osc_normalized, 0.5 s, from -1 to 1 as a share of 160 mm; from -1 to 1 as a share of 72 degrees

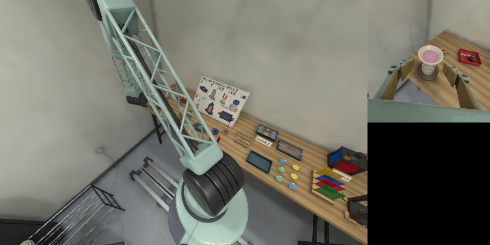R 788 -386 890, 41 -65 -64, -85 -53 -1, 104. Camera 28 148 1586, 40 -52 -75, -79 -61 0

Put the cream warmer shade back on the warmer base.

[-0.156, 0.249, 0.399, 0.000, 0.000, 0.000, -0.18]
